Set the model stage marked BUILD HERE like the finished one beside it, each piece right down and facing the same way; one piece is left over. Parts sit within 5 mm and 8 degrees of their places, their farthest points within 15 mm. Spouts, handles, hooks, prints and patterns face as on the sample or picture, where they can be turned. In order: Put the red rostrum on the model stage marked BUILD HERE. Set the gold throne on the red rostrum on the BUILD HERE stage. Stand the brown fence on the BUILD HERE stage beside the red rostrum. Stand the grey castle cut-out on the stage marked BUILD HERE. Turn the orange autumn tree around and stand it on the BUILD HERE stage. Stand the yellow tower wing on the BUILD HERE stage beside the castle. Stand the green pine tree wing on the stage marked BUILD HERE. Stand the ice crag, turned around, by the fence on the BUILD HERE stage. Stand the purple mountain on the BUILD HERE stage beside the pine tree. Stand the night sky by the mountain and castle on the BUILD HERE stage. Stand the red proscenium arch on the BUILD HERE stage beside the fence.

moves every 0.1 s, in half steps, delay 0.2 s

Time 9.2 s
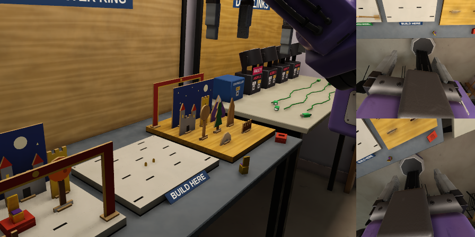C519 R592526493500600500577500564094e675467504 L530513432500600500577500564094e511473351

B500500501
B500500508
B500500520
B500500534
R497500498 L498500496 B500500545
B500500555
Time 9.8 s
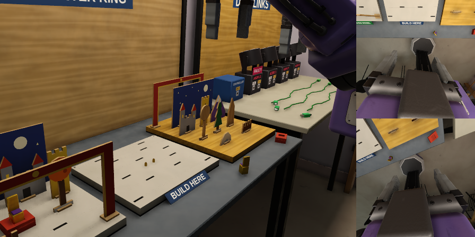C519 R589526492500600500574500567094e669467506 L529513428500600500575500567094e513473345

B500500563
B500500570
L501500498 B500500574
R498498499 B500500577
B500500577
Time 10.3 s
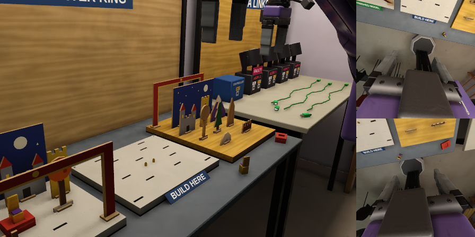C519 R565526478500600500555500583094e641467513 L523513401500600500555500583094e528473319

B500500575
B500500571
B500500566
R503500502 B500500558
B500500549
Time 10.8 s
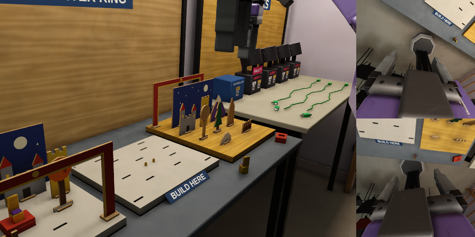C519 R545526459500600500533500595094e608467511 L525513374500600500533500595094e553473294

B500500538
B500500526
R500500503 L500498503 B500500512
R502500504 L499498504
hold
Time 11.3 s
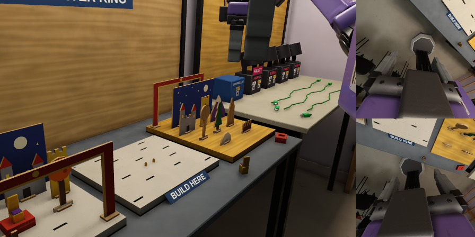C519 R537526446500600500518500598094e594467508 L529513359500600500518500598094e566473285

hold
hold
hold
R504506505
R508512516500504500497
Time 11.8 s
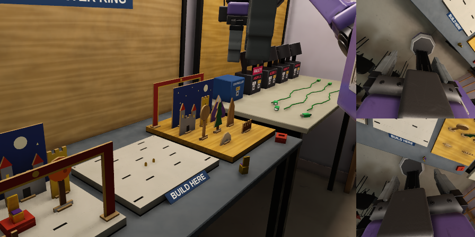C519 R537526447500600500518500598094e594467508 L529513359500600500518500598094e566473286

R516522532500512500500
R521528542500522500500
R522532548500532500500
R521532545500538500495
R521532542500542500500
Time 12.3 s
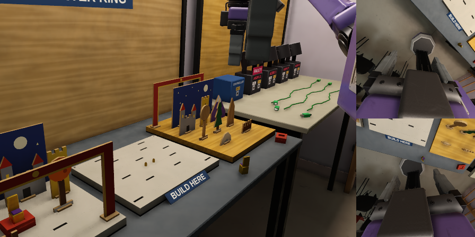C519 R540531453500600500527500596091e599471514 L529513359500600500518500598094e566473286

R519530541501544498500
R519530541501544498500
R521530542501544498495
R521530542500544500500
R519530541500544500497
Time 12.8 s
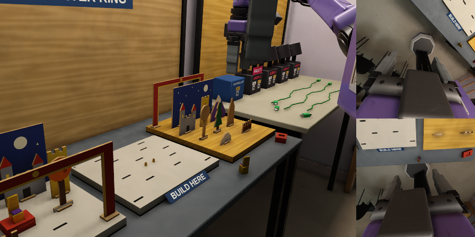C519 R544538463500600500558500581081e607478520 L529513359500600500518500598094e566473286

R519530541500544500500
R519530541500544500500
R519530541500544500500
R522530541501544498500
R522530541503542500500
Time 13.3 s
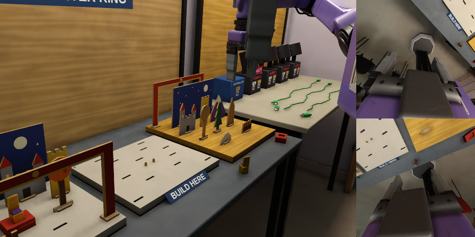C519 R549546474500600499585501553078e615487526 L529513359500600500518500598094e566473286

R522530541503544500497
R522530538500544500500
R525530538500544500500
R525530538500542500500
R526532539501544498500
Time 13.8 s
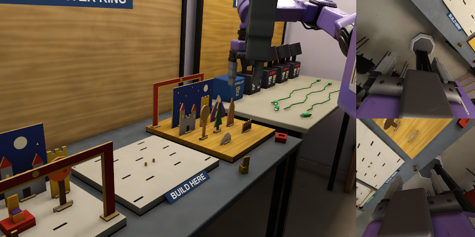C519 R554552482500600499597500524075e625501530 L529513359500600500518500598094e566473286

R527532537501544498500
R527530537501544498500e542578493
R529530536503544500500e545572489
R530530537503544500500e545564483
R531530535501544498500e549560481
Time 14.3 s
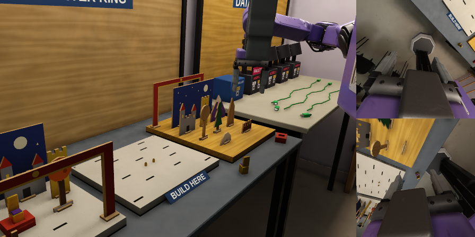C519 R560559491500600499599500488075e634520529 L529513359500600500518500598094e566473286

R533532534500544500500e548552475
R533532534500544500500e549546474
R534530532503542500500e550542472
R534530532501542498500
R535530530501544498500
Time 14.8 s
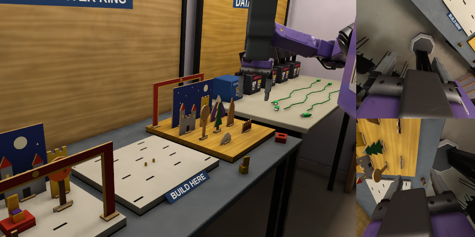C519 R567567499500600499589500454075e646533524 L529513359500600500518500598094e566473286

R535532530501544498500
R536530529503544500500
R536530529500544500500
R537530527500544500500
R538530525500544500500
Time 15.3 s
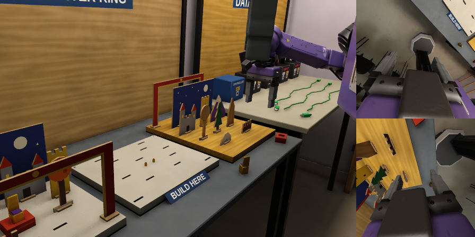C519 R575574506500600500568500426075e657540515 L529513359500600500518500598094e566473286

R538530525501542498500
R538530525501542498500
R538530525501544498500
R540530524500544500500e538506461
R540532524500544500500e539492467
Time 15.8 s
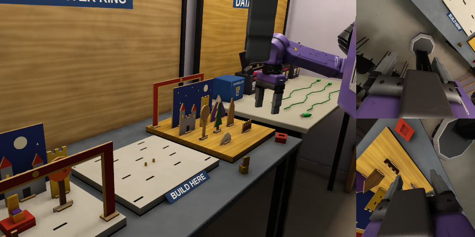C519 R584581512500600500538499408075e666545506 L529513359500600500518500598094e566473286

R538532525500544500500e538484471
R537532524503544500500e534482473
R537532524503544500500e530482475
R536534521500542500500e529480477
R535534523500544500500e527478480
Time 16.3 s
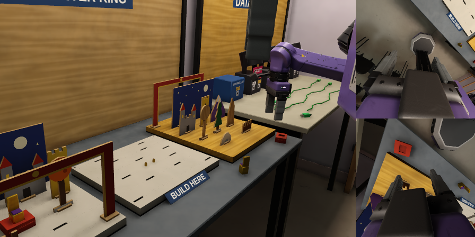C519 R593588518500600500503500400075e675542498 L529513359500600500518500598094e566473286

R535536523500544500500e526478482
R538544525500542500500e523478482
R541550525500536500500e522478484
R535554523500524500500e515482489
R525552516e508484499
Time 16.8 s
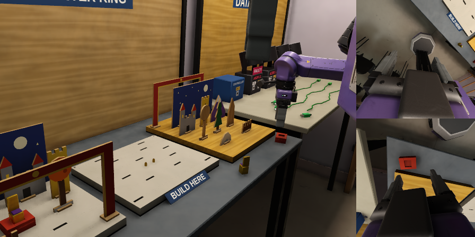C519 R601598523500600500469500405075e680538494 L529513359500600500518500598094e566473286

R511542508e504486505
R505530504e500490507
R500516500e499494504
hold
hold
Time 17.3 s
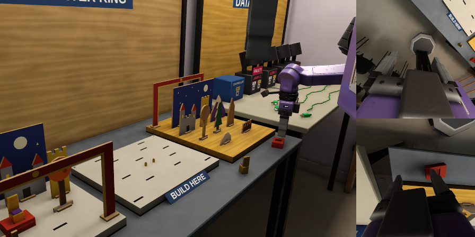C519 R605608526500600499462499408075e681535495 L529513359500600500518500598094e566473286

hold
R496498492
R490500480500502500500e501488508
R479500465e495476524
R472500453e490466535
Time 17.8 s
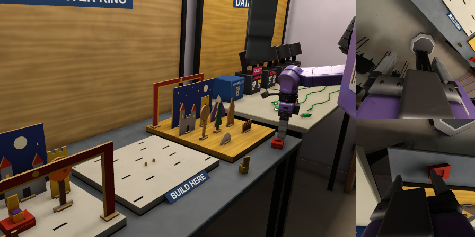C519 R605608525500600500462500408075e681534495 L529513359500600500518500598094e566473286

R469498448502502501500e483466537
R470500449e484472533
R478500459500502500500e484484525
R484500471
R492500484
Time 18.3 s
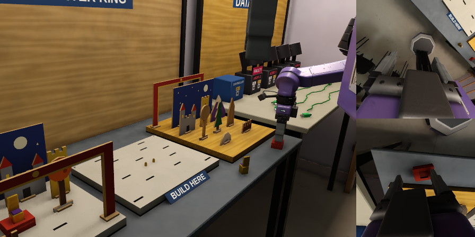C519 R599608515500600501460500408075e678528503 L529513359500600500518500598094e566473286

hold
hold
hold
R499506502
R499512502
R499518502
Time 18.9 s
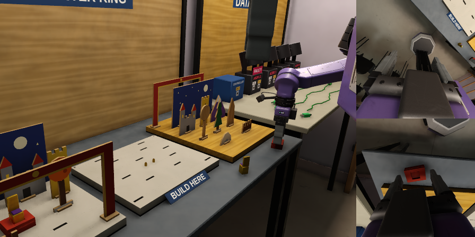C519 R597608512500600500460500408075e677528504 L529513359500600500518500598094e566473286

R499520502
R500520500
R502516501
R500512500
hold
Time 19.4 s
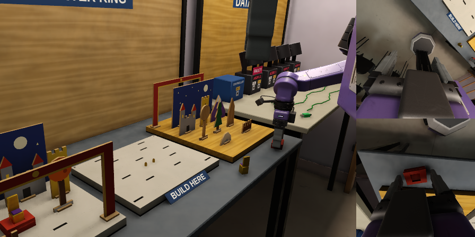C519 R597612512500600500460500408075e676529505 L529513359500600500518500598094e566473286

hold
hold
R500500500500500500474
hold
hold
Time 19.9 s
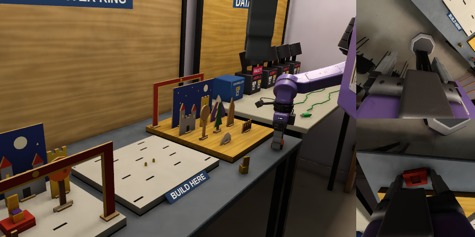C519 R597613512500600500460500408066e676529505 L529513359500600500518500598094e566473286

hold
R500496500
R500486500500500500494
R497472498
R487456493
R467446484500502500500
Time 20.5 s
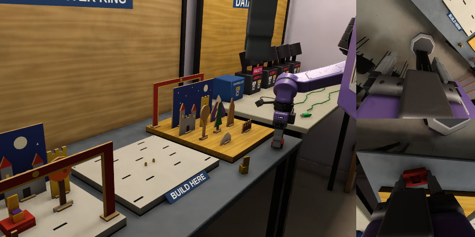C519 R597610512500600500460500408055e676529504 L529513359500600500518500598094e566473286

R441444472500504500500
R418448463500506500500
R401456453500506500500
R392466448500508500500
R388474446499508502500
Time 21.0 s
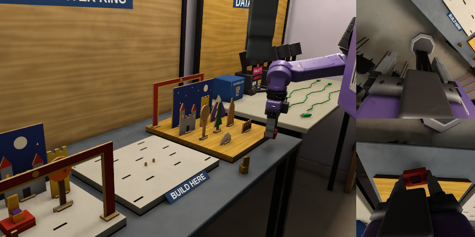C519 R583599505500600500457500410055e665528515 L529513359500600500518500598094e566473286

R388480446499508502500
R390482447499508502500
R390484450500508500500e313364540
R389486452500508500500e309362504
R387490445497508500500e328396479
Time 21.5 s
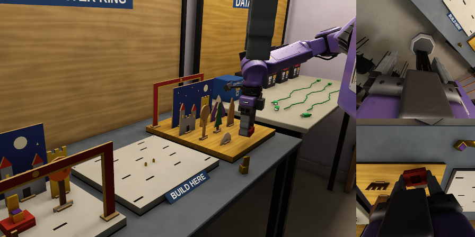C519 R558594493500600501452501413055e628512530 L529513360500600500518500598094e566473286

R384494443496508502500
R384494443498508503500
R384496443498508503500
R384496443498508503500
R384500443499508502500
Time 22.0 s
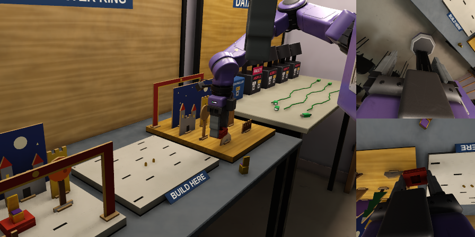C519 R532592481501600501446501416055e592496522 L529513359500600500518500598094e566473286

R384500443499508502500
R384504443499508502500
R384506445498508503500
R386512447499508502500
R392516448499508502500
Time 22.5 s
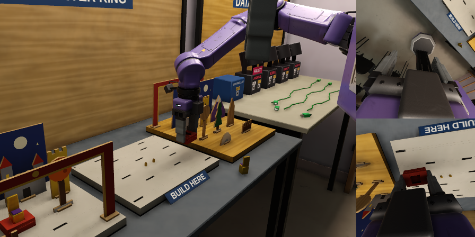C519 R505593467501600501441501420055e569499505 L529513359500600500518500598094e566473286

R404524455
R421532465499504504500
R445540477
R467542488
R485536497
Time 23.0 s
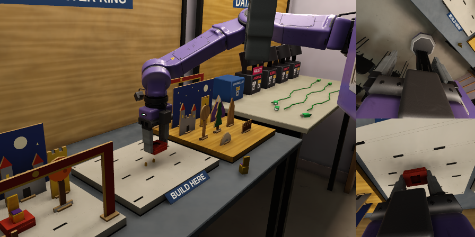C519 R485598457501600500437501422055e556509486 L529513359500600500518500598094e566473286

R496526502
R500514503500500500500
hold
R500500500
hold
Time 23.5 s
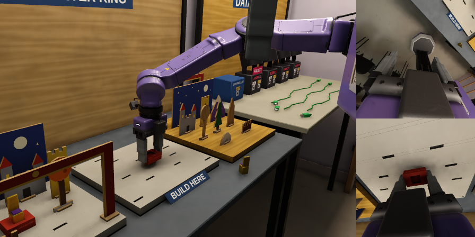C519 R484604457500600500437500422055e555514483 L529513359500600500518500598094e566473286

hold
R498500503
R496502502500502500500
R496506502
R499506502
R500510500
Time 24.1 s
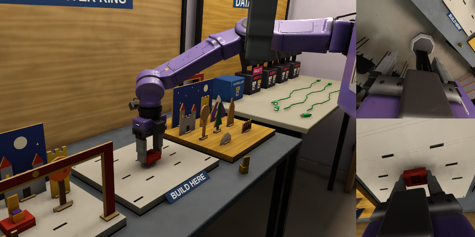C519 R483604457500600500437500423055e555514483 L529513359500600500518500598094e566473286

R500512500
R500514500
R500512500
R500512500
R500512500
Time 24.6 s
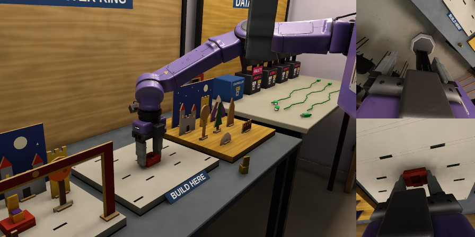C519 R483607457500600500437500423055e555516482 L529513359500600500518500598094e566473286

R502510501
hold
hold
hold
hold
R502506501
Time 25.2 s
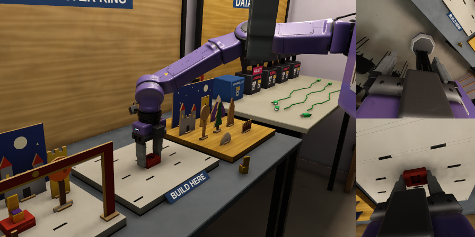C519 R483607457500600500436500423055e555517482 L529513359500600500518500598094e566473286

R502502501500500500516
R502500501
hold
hold
R500496500
R500490500
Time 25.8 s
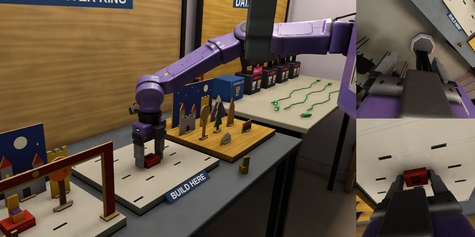C519 R483607457500600500436500423071e555516482 L529513359500600500518500598094e566473286

R500478500500498500500
R500458500500494500500
R503442500500490500500
R513432499500482500500
R530432500500474500500
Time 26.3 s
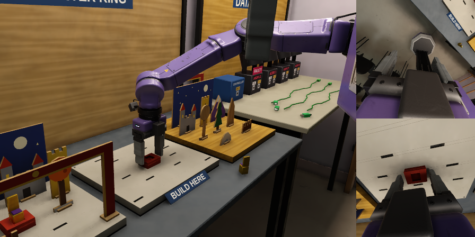C519 R483602457500600500438500421071e555512484 L529513359500600500518500598094e566473286

R556446498500466500500
R579464500498464499490
R599482500500460497500
R609492500500458497488
R614498499501456498500
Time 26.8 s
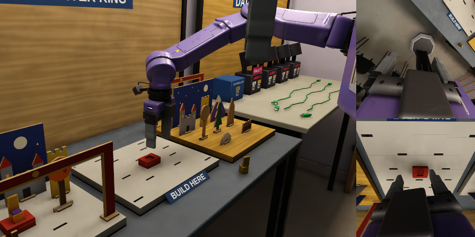C519 R494590457499600500458500409061e562500496 L529513359500600500518500598094e566473286

R614498499500456500490
R614498499498456499500
R614498499500456497490
R614500499500456497500
R614500499501454498500
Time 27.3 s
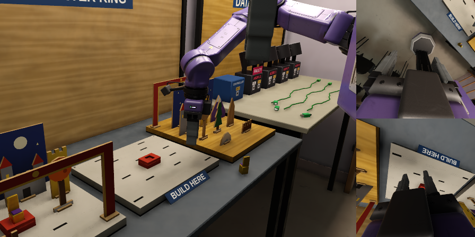C519 R520589457499600500492500400030e575494510 L529513359500600500518500598094e566473286

R614500499501454498500
R613500498501456498500
R602510500500464497500
R586522498498470499500
R560536499498480499500
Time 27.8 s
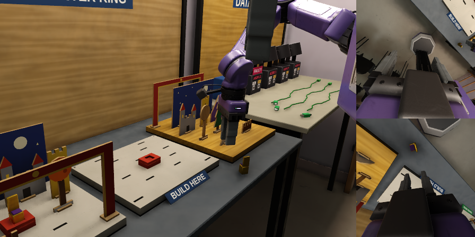C519 R545588457499600500527501404030e587491518 L529513359500600500518500598094e566473286

R536544499
R516542499501498498500
R504532501
R500516500
R500506500
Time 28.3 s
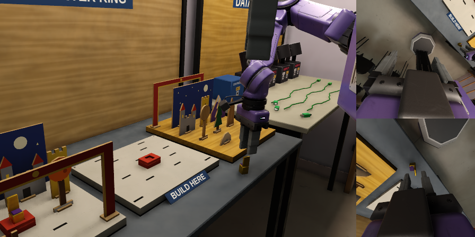C519 R556597457500600500538500407030e587495519 L529513359500600500518500598094e566473286

hold
hold
hold
R499500502500510500500
R499502502500518500500
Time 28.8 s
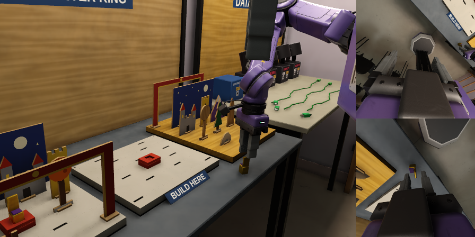C519 R556598457500600500537500407030e587495519 L529513359500600500518500598094e566473286

R499508502
R500516500
R500522500500502500500
R500524500
R500524500
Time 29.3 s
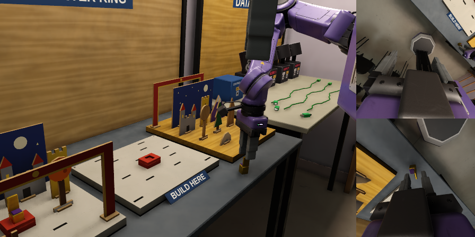C519 R556601457500600500530500405030e586497519 L529513359500600500518500598094e566473286

R500520500
R502514501
R502508501
hold
hold
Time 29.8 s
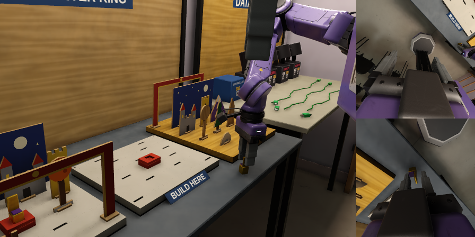C519 R556605457500600500530500404030e584499518 L529513359500600500518500598094e566473286

hold
R500500500500500500470
hold
hold
hold
R500494500
